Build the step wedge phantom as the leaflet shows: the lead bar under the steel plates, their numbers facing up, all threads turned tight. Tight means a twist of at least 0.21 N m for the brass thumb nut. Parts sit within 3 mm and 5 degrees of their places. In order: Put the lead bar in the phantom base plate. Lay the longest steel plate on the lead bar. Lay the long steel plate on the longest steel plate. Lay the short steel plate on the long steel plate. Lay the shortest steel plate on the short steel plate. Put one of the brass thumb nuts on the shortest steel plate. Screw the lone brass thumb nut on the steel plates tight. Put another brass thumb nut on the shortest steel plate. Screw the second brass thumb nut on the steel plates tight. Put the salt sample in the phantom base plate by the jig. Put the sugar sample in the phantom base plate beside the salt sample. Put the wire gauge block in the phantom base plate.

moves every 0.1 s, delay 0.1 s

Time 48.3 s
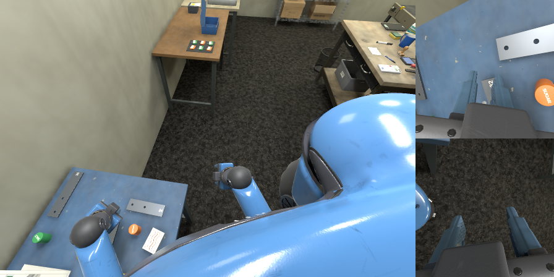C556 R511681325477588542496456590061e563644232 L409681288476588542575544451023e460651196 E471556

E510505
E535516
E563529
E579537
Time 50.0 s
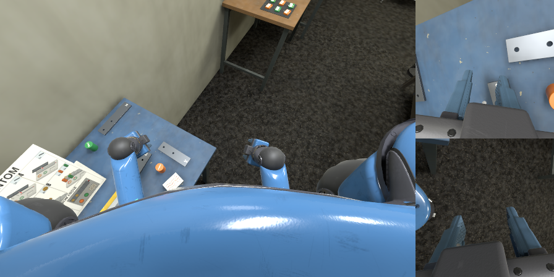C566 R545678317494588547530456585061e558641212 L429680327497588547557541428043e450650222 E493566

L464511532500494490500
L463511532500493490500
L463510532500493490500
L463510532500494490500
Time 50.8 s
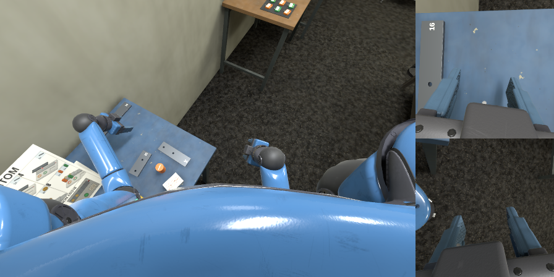C566 R545678317494588547530456585061e558641212 L396690355516586548578518441067e434649259 E493566

L464510531499493491500
L467509528499494491500
L472508525498496492500
L479505519499497495500
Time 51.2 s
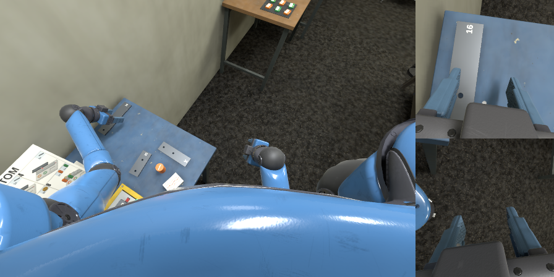C566 R545678317494588547530456585061e559641212 L381695368525584548585505448067e418640276 E493566

L486503512499497497500
L493502506
L497500503500499500500
L499500501
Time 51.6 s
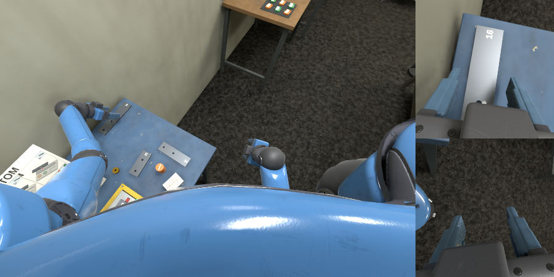C566 R545678317494588547530456585061e559641211 L375696373527584547587500451067e409631285 E493566

hold
hold
L500507500
L501513500
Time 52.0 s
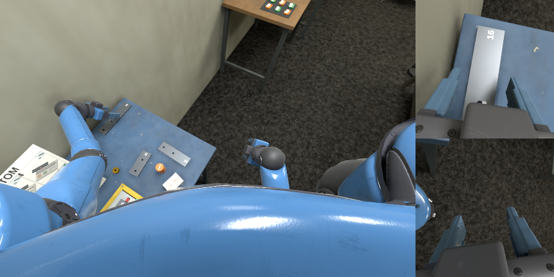C566 R545678317494588547530456585061e559641212 L375696373527584548587500451067e409631285 E493566

L501515500
L500516500
L500511500
L499505500
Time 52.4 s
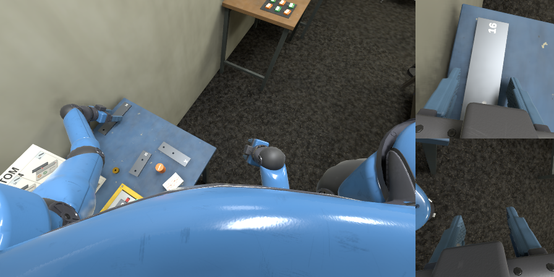C566 R545678317494588547530456585061e559641212 L375703374527584548587500451067e408629287 E493566

L500502499
hold
hold
L500500500500500500460
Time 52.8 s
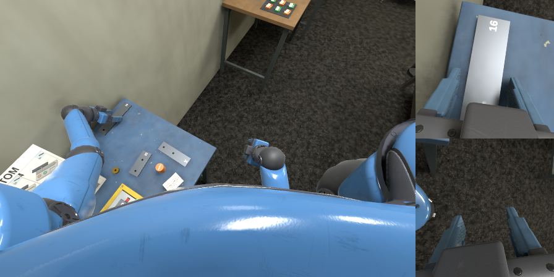C566 R545678317494588547530456585061e559641212 L375704373527584548587500451067e407629287 E493566

L500500500500500500460
L500500500500500500460
hold
hold
L500500500500500500460
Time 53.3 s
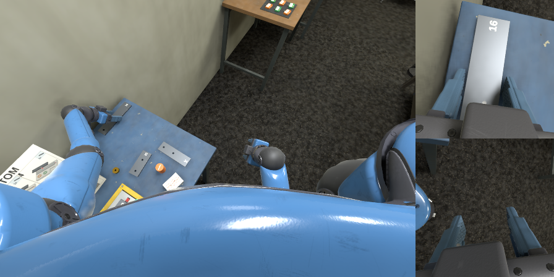C566 R545678317494588547530456585061e559641212 L375704373527584548587500451049e407628287 E493566

L500500500500500500490
L500500500500500500490
L500499500500500500490
L500496500
L500491500
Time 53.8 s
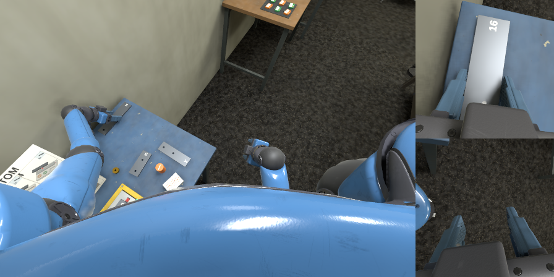C566 R545678317494588547530456585061e559641211 L375704373527584548587500451050e407628287 E493566

L500484500
L500479500
L500480500
L500485500
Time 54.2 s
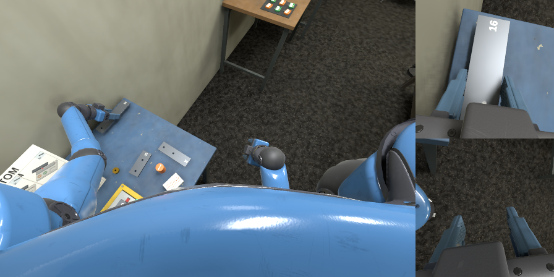C566 R545678317494588547530456585061e559641211 L375698373527584547587500451050e409630285 E493566

L500491499
L500494500
hold
hold
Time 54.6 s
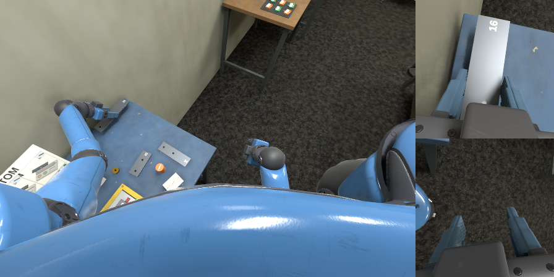C566 R545678317494588547530456585061e559641211 L375696373527584547587500451050e410631285 E493566

L500497499
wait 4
L500497499
hold
hold
L506496496501501500500
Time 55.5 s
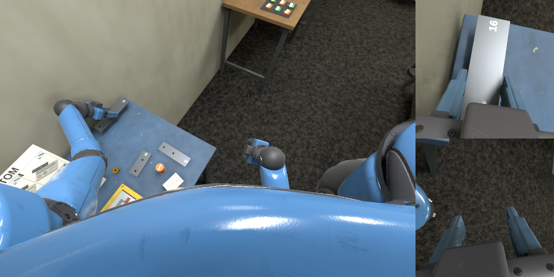C566 R545678317494588547530456585061e559641211 L375695373527584547587500451050e410631285 E493566

L513495491501503500500
L523493485500505500500
L533491479500507500500
L540491475500509500500
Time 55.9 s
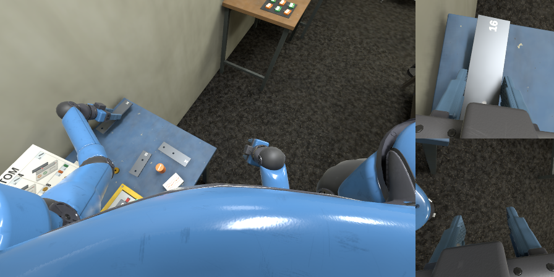C566 R545678317494588547530456585061e559641211 L383694368529584546584500446050e414636280 E493566

L544490473501510499500
L545490472501510499500
L545491472500510499500
L545490472500511499500
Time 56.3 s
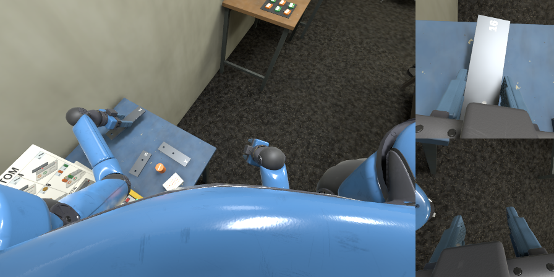C566 R545678317494588547530456585061e559641211 L402690357536584542576500434050e426645269 E493566

L545490472500511500500
L546490472500510500500
L546490472500510499500
L545490471501511499500
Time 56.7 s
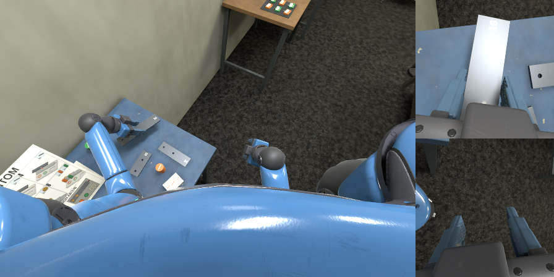C566 R545678317494588547530456585061e559641211 L422686345542584535565500424050e436650257 E493566

L544491471501510499500
L544491472500510499500
L545490472500511499500
L545490472500510499500
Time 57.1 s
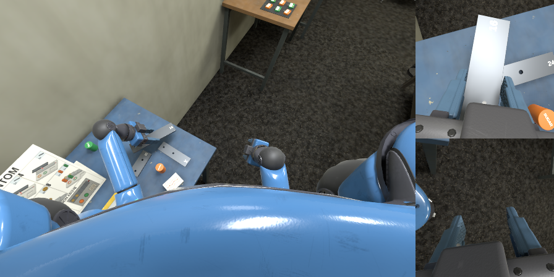C566 R545678317494588547530456585061e559641212 L442683333547584529552500414050e444652245 E493566

L544491472500510500500
L539491474500509500500
L533492478500508499500
L525494484500506499500
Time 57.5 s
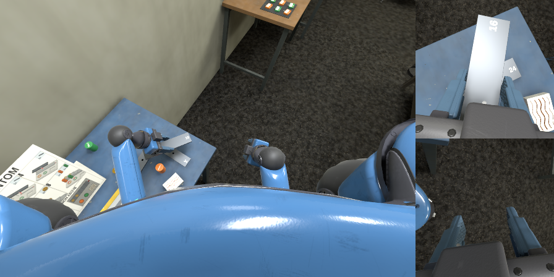C566 R545678317494588547530456585061e558641212 L460679321550584522539500408050e448652234 E493566

L517495489500504499500
L509497494
L504498497500501499500
L502498499500501500500
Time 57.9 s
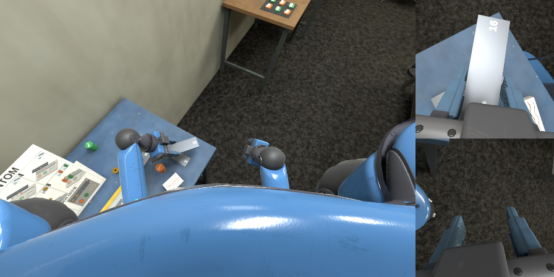C566 R545678317494588547530456585061e559641211 L466678317552583519535500406050e448651230 E493566

hold
hold
hold
B499501503
B497505511
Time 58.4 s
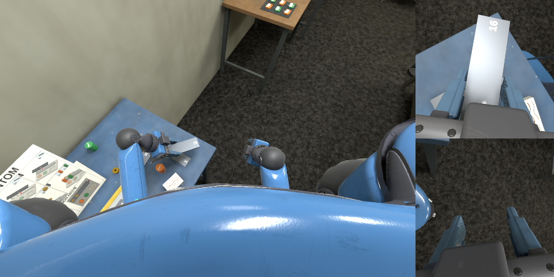C566 R545678317494588547530456585061e559641211 L467678317552583519534500406050e448651230 E493566

B494510523
B490515535
B487519545
B484522555
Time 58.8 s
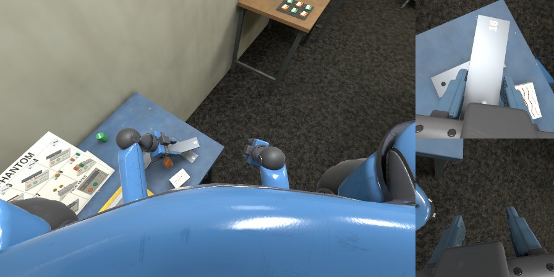C566 R545678317494588547530457585061e558641210 L466678317552584518534500406050e448651231 E493566

B481525563
B480528568
B479529572
B478529575
